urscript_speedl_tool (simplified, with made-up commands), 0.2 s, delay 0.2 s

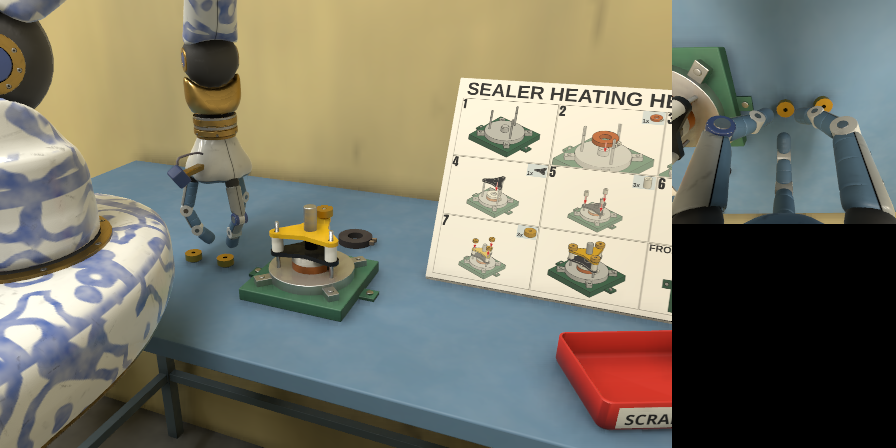R -166 350 787, 0 100 0, -59 0 80, 28, tips 0 -22 147, 19 11 147, -19 11 146. Base. Camera 404, 0 39 92, 100 0 0

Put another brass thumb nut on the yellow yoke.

speedl(in_tool([0.000, 0.001, 0.004, 0.00, 0.01, -0.01]), a=5)
rq_move(204)
set_thumb([0.000, 0.000, 0.000])
set_index([0.000, 0.000, 0.000])
set_middle([0.000, 0.000, 0.000])
set_base([0.000, 0.000, 0.00])
